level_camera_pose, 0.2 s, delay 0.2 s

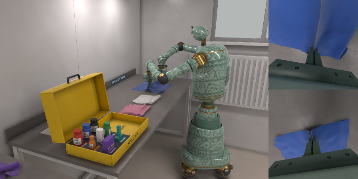R 273 621 2356, -3 100 1, 88 3 -47, 2. L 139 621 2097, -2 100 1, 89 3 -46, 2. Base. Camera 667, 0 30 96, 100 1 0
R568655839497600501588503453002 L535655774498600501589503454002 B500500500

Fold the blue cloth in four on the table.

R567641840492600503588508454001 L534641775493600503589508455000
